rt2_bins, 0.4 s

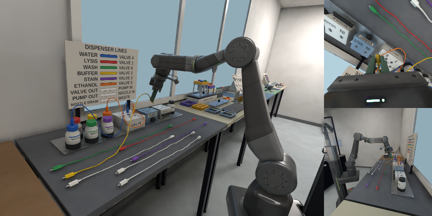R 614 -312 183, 30 -17 -94, -19 95 -24, 14. Base. Camera 370 615 410, 19 -94 -28, -97 -22 9

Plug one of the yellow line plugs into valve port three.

0 163 150 120 152 85 97 255 128 128 128
